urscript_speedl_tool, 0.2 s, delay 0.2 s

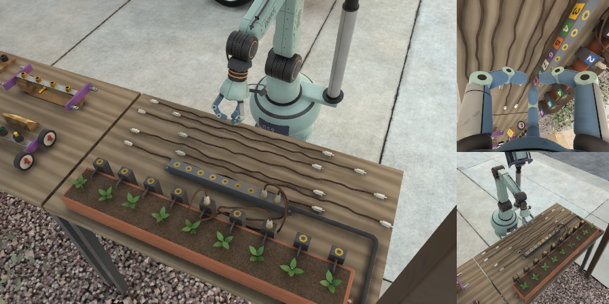R -23 875 869, -17 95 -26, -50 -31 -81, 22, tips 0 -19 133, 17 10 133, -17 10 133. Base. Camera 1908, -3 77 64, 100 3 0

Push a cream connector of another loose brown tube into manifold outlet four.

speedl(in_tool([-0.218, -0.034, 0.036, 0.45, 0.16, -0.85]), a=5)
rq_move(214)
set_thumb([0.000, 0.000, 0.000])
set_index([0.000, 0.000, 0.000])
set_middle([0.000, 0.000, 0.000])
set_base([0.000, 0.000, 0.00])
